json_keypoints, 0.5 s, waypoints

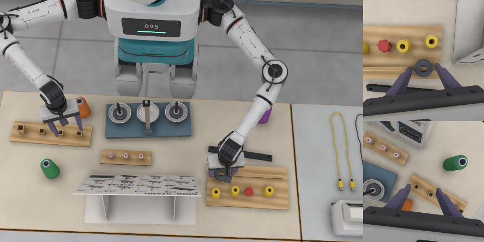R 432 -303 128, 8 3 -100, 33 -94 0, 80. L 543 290 32, -1 0 -100, 14 -99 0, 76. Base. Camera 1084 93 1677, -42 2 -91, -4 100 4
{"right": {"points": [422.4, -306.5, 247.7, 415.4, -255.9, 128.1, 448.8, -350.3, 128.1]}, "left": {"points": [543.3, 290.0, 152.2, 549.1, 242.9, 32.0, 536.1, 337.8, 32.3]}, "base": [0.0, 0.0, 0.000]}

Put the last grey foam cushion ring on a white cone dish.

{"right": {"points": [422.0, -306.0, 248.0, 415.1, -255.4, 128.4, 448.4, -349.9, 128.4]}, "left": {"points": [543.2, 289.5, 150.9, 547.8, 252.8, 30.7, 537.6, 326.9, 31.0]}, "base": [0.2, -0.1, 0.000]}
